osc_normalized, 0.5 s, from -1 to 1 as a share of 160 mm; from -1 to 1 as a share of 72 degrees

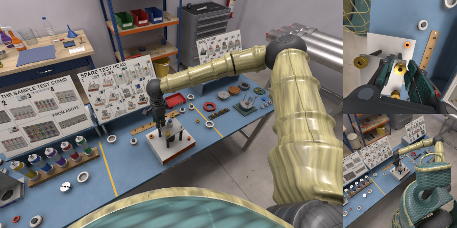R 678 -112 208, 0 0 -100, 99 16 0, 34. Head -16 48. Camera 126 -23 887, 64 -19 -74, -28 -96 0

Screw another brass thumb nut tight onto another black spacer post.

[-0.003, 0.001, 0.000, -0.006, 0.004, 0.785, 0.38, 0.000, 0.000]
